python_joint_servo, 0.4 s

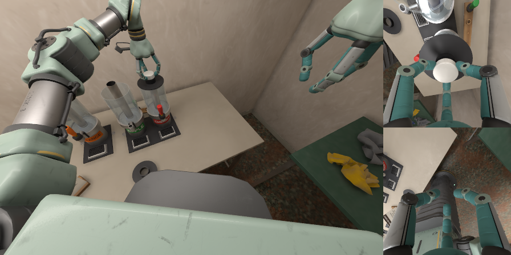R joints 126 49 -87 108 -113 142 -25, 384 -253 1352, 0 0 -100, -81 -58 0, 32, tips 0 -24 147, 21 12 146, -21 12 146. L joints 96 26 -83 50 -137 127 25, 644 267 1182, 0 0 -100, 70 71 0, 41, tips 0 27 144, 26 -17 144, -24 -15 145. Torso joints 501. Base. Camera 99 6 1527, 58 6 -81, 10 -100 0
right.servo_j([2.192, 0.863, -1.512, 1.894, -1.964, 2.481, -0.440])
right.gripper.move(0.032)
right.move_thumb(0.000, -0.024, 0.147)
right.move_index(0.021, 0.012, 0.146)
right.move_middle(-0.021, 0.012, 0.146)
left.servo_j([1.681, 0.460, -1.443, 0.878, -2.390, 2.209, 0.434])
left.gripper.move(0.041)
left.move_thumb(0.000, 0.027, 0.144)
left.move_index(0.026, -0.017, 0.144)
left.move_middle(-0.024, -0.015, 0.145)
torso.move(0.501)
base.move(0.000, 0.000, 0.000)

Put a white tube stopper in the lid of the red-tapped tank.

right.servo_j([2.194, 0.865, -1.509, 1.898, -1.962, 2.482, -0.437])
right.move_index(0.021, 0.012, 0.147)
right.move_middle(-0.020, 0.013, 0.146)
left.servo_j([1.673, 0.467, -1.439, 0.893, -2.390, 2.204, 0.446])
left.gripper.move(0.026)
left.move_thumb(0.000, -0.002, 0.128)
left.move_index(-0.009, 0.005, 0.121)
left.move_middle(0.011, 0.006, 0.119)
